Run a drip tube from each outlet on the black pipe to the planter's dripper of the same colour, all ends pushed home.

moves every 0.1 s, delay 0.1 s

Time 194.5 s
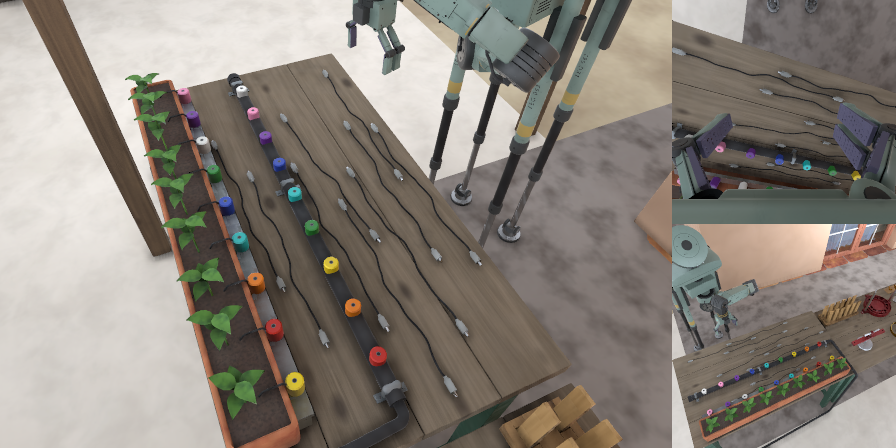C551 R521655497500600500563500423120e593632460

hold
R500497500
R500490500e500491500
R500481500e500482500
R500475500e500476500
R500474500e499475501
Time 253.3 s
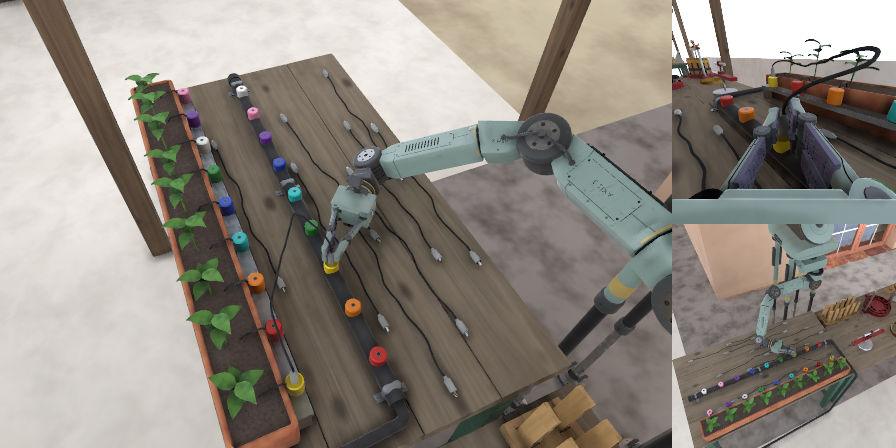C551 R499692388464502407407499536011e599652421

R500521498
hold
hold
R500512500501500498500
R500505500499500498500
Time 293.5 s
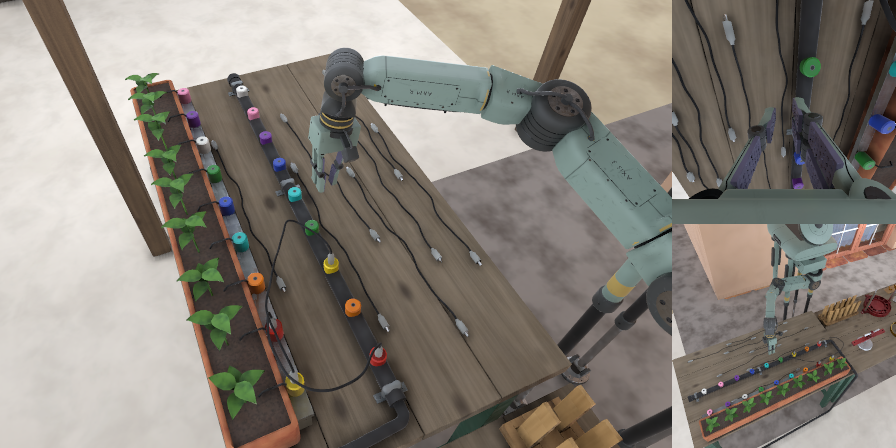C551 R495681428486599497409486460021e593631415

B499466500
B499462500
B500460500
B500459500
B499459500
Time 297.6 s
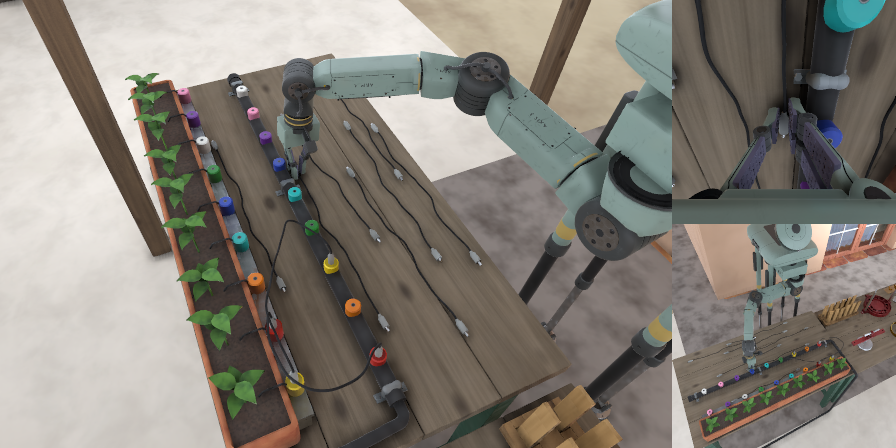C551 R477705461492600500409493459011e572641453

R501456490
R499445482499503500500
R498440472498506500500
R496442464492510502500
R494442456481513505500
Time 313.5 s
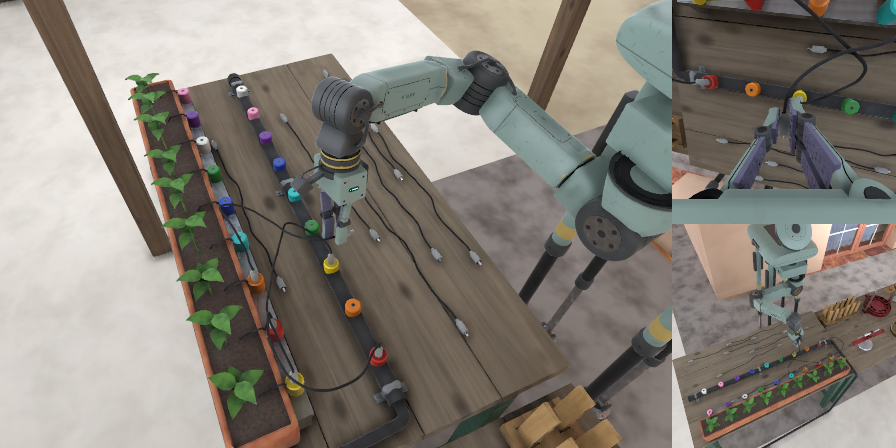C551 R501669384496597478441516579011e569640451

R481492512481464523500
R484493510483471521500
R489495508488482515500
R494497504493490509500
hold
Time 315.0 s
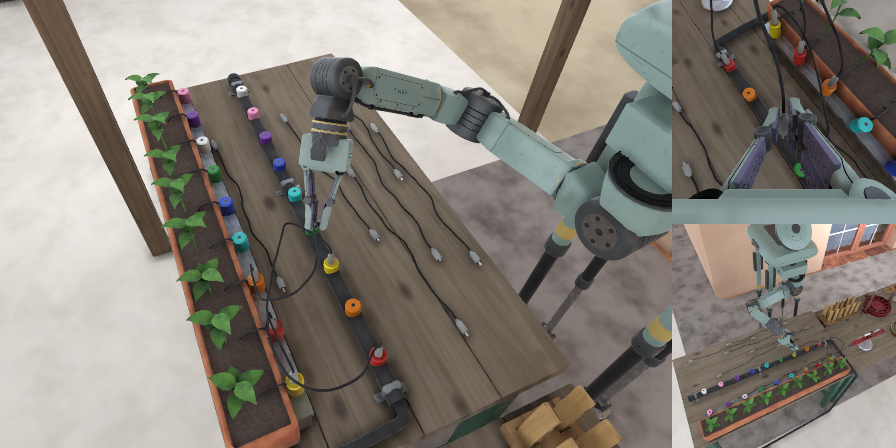C551 R493668387487576437402500520011e575663457

R529520471472491504500e537518517
R530516472468496504500e544522517
R527512477467502504500e547522515
R521507484470507504500e546519512
R515505491474510504500e542519508
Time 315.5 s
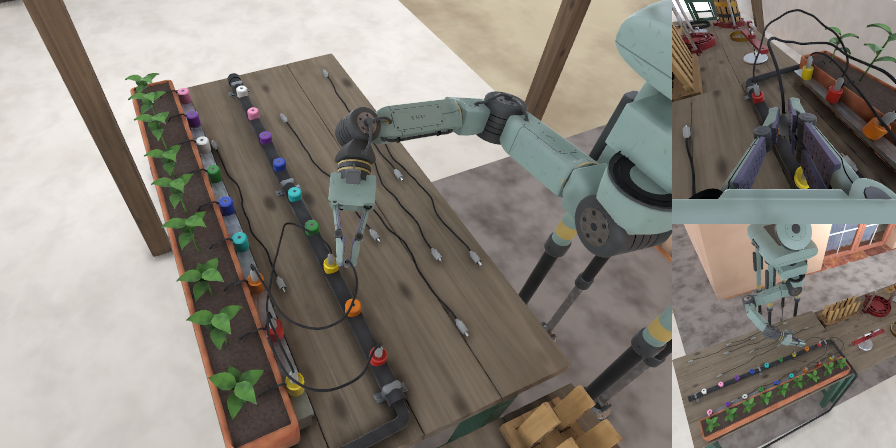C551 R506677375491543410400499509011e594672465

R509504496478512504500e537518505
R505503499484511504500e529516502
R502503501491508502500e518511500
R501501501496503501500
hold
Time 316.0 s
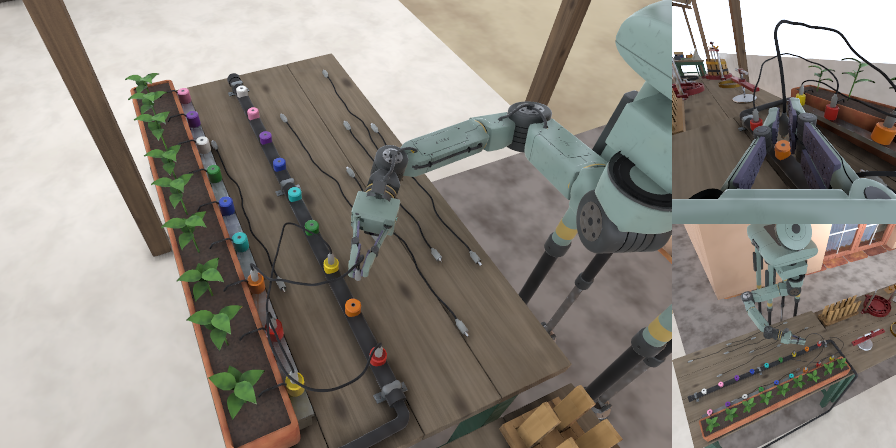C551 R512679371472505404404498528011e611680467

hold
hold
hold
hold
hold
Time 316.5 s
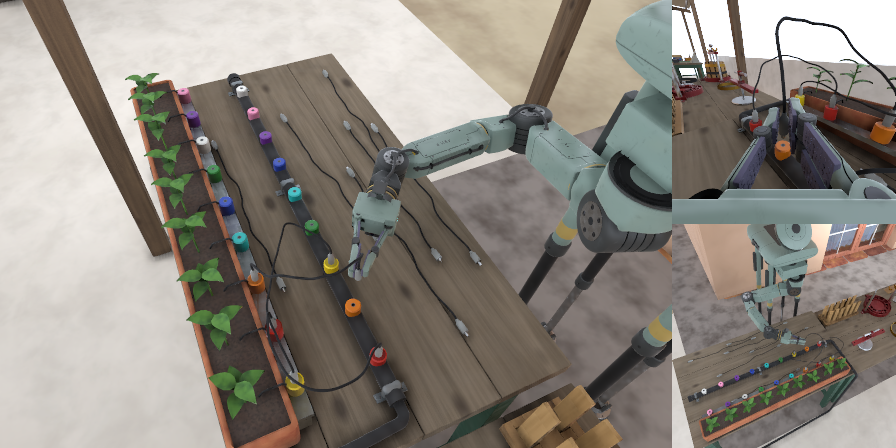C551 R512679371472503404404498528011e612681467

hold
hold
hold
R501509502
R501517503
R501521503e504509498
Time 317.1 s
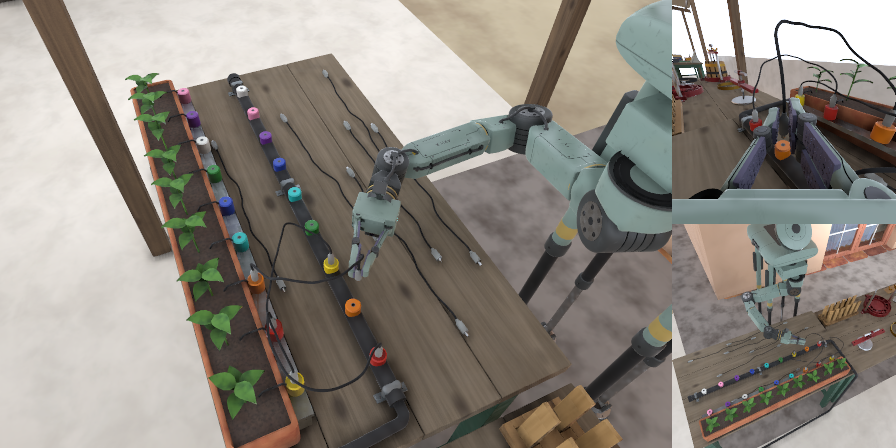C551 R512680372472504404404498528011e612682467

R501519501
R499513496
R497508490
R495503485
R495501483
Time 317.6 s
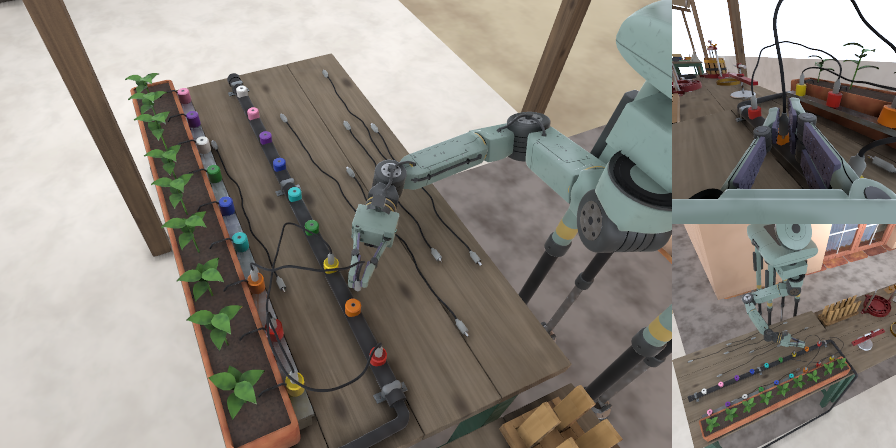C551 R512688371472503404404498528011e612686466

R496500486
R497500490
R499500495
R500500498
hold
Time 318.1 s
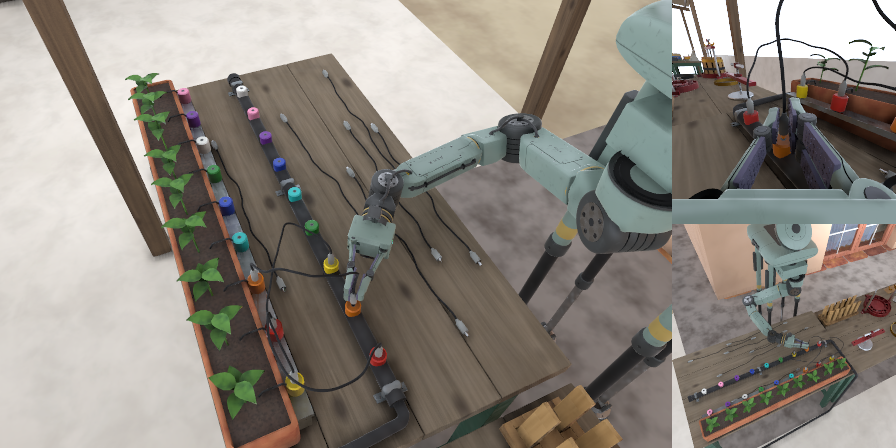C551 R510689365472504404404498528011e607686465

R500501500
R500504500
R500507500501500500500
R500510500502500499500
R500512500503500498500
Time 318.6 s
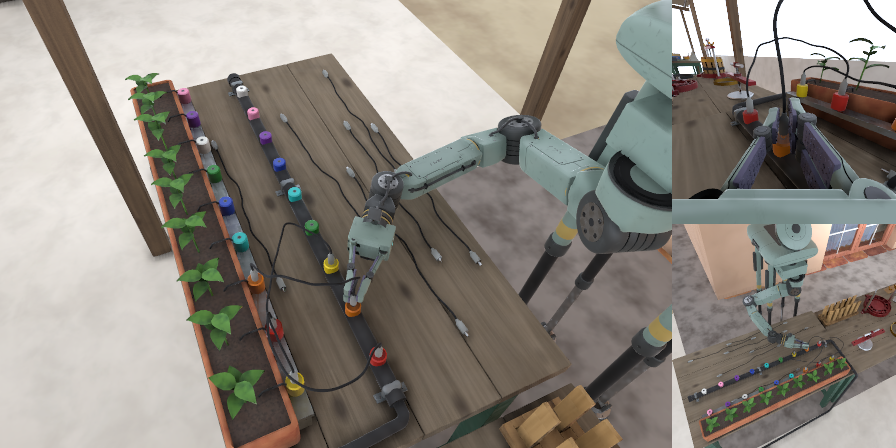C551 R510689364472503404404498528011e607687465

R500515499504500498500
R500518499
R500518499504500498500
R500517499504500498500
hold
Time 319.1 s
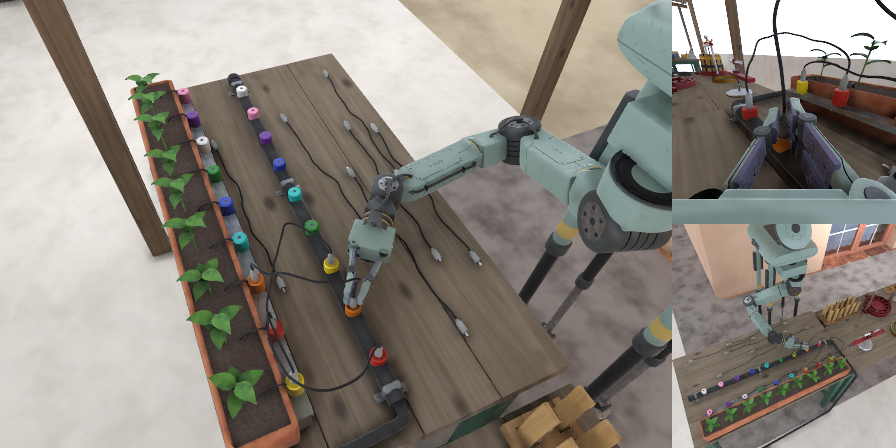C551 R510691364471504404404498529011e607688465

hold
R500511500503499498500
R500505501501499499500
R500501501500499499500
R500499500
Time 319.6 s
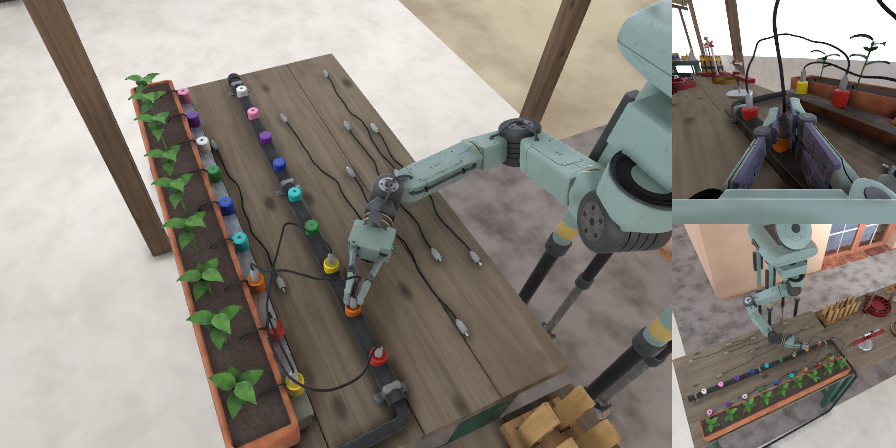C551 R510692364471503404404498529011e608689464

R500498500
hold
hold
R500500500
hold
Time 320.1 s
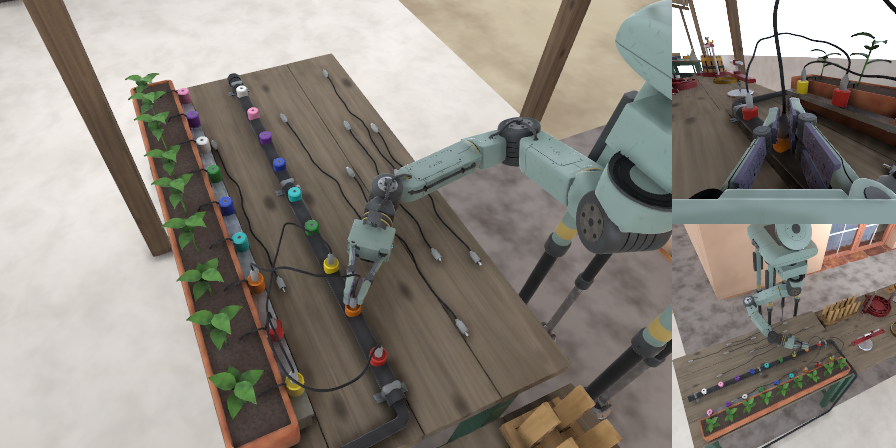C551 R510692364472504404404498528011e608688464

hold
hold
hold
hold
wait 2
R500500500500500500510
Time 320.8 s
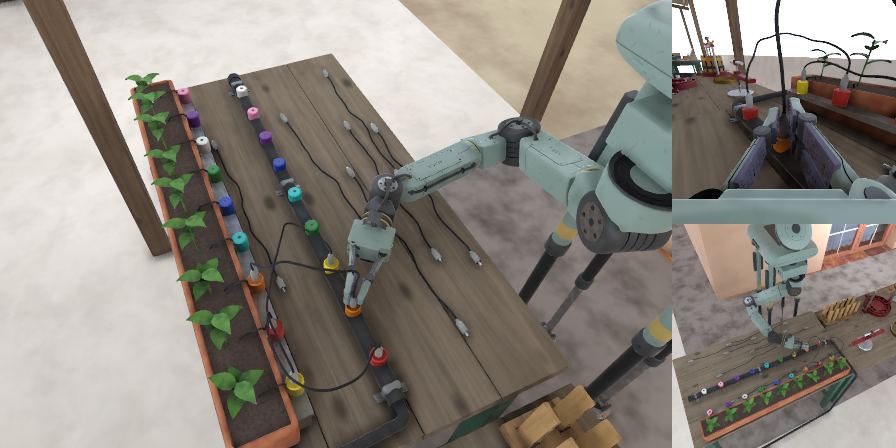C551 R510692364472504404404498528011e608688464

hold
hold
hold
R500500501
R502497506
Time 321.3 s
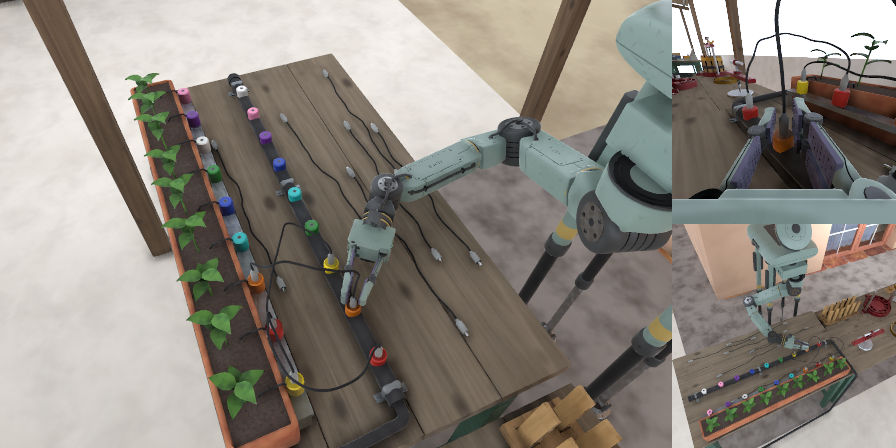C551 R510691364472504404404498528021e608688464

R504490512501501499500
R505475516507502498500
R504460516514503496500
R503450511520503495500e502421513
R502446507522504494500e501417505
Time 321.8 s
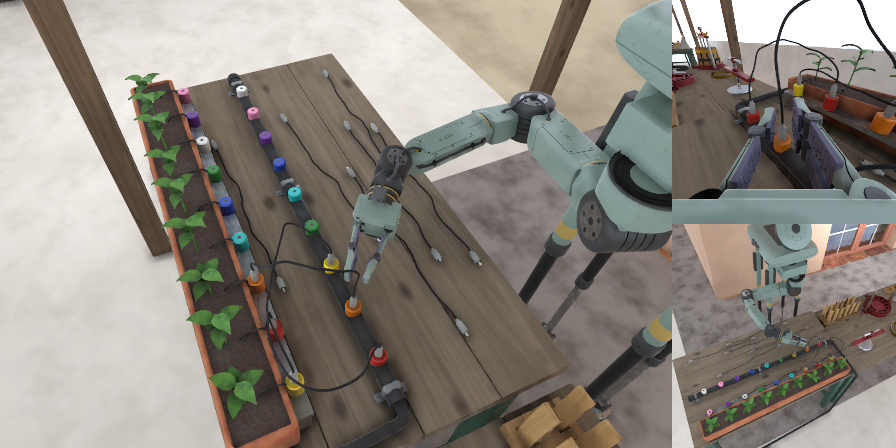C551 R511680371469517406405498531021e611674469

R501445504520504494500e501419498
R501449502515504495500
R500464500507502498500
R499476500
R500489500
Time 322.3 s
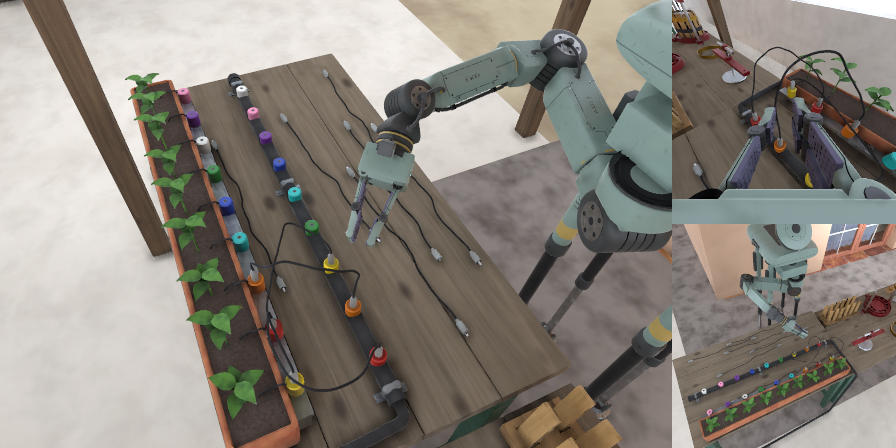C551 R512656372466544417407496536021e611638468

hold
hold
R499501500500500500500
hold
hold
